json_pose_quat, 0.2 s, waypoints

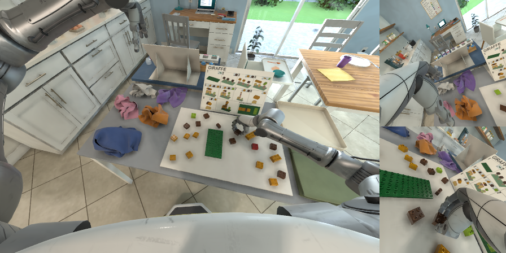R 570 -330 51, 0 0 -100, 80 60 0, 26, tips 15 30 134, 25 72 135, 6 72 135, -11 44 64. L 688 140 515, 0 0 -100, -100 0 0, 104, tips 9 10 133, 25 -112 135, 6 -113 135, -11 -113 131. Base. Camera 130 -6 723, 59 -4 -81, -6 -100 0
{"right": {"position": [0.570, -0.330, 0.051], "rotation": [0.000, -0.450, -0.893, 0.001], "gripper": 0.026, "thumb": [0.015, 0.030, 0.134], "index": [0.025, 0.072, 0.135], "middle": [0.006, 0.072, 0.135], "ring": [-0.011, 0.044, 0.064]}, "left": {"position": [0.688, 0.140, 0.515], "rotation": [0.000, 0.707, -0.707, -0.002], "gripper": 0.104, "thumb": [0.009, 0.010, 0.133], "index": [0.025, -0.112, 0.135], "middle": [0.006, -0.113, 0.135], "ring": [-0.011, -0.113, 0.131]}, "base": [0.000, 0.000, 0.000]}

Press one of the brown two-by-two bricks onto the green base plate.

{"right": {"position": [0.559, -0.304, 0.076], "rotation": [0.001, -0.399, -0.917, 0.001], "gripper": 0.011, "thumb": [0.017, 0.059, 0.124], "index": [0.023, 0.055, 0.130], "middle": [0.006, 0.058, 0.130], "ring": [-0.011, 0.045, 0.061]}, "left": {"rotation": [0.000, 0.707, -0.707, -0.001]}}
